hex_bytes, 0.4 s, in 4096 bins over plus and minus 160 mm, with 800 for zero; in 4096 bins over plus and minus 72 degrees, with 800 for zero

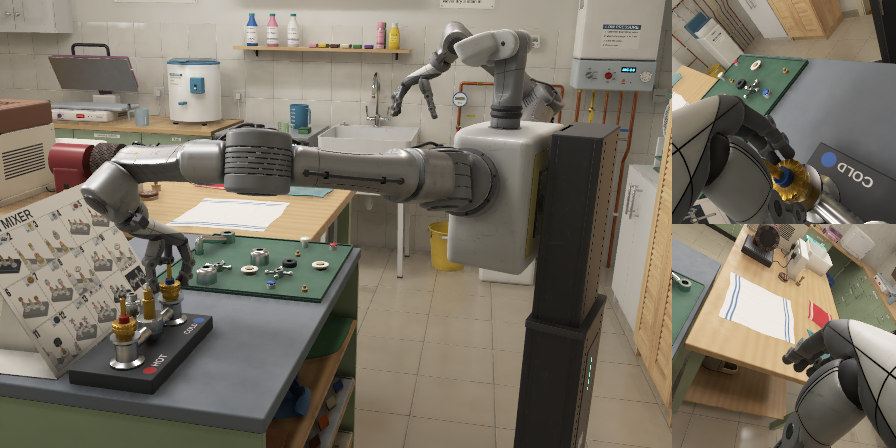R 231 226 1918, 0 100 0, -86 0 52, 104, tips 9 -10 133, 25 112 135, 7 113 135, -11 113 131. L -325 488 1219, 0 100 -2, -63 -1 -78, 45, tips 14 -20 134, 26 -81 136, 7 -81 135, -10 -43 71. Base. Camera 1464, 0 28 96, 100 -2 0

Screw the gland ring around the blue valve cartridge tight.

8008008008008008000008008008008008008008008008008008008008047F98067FA8062E4910800800800800800800800800800800800800800800800
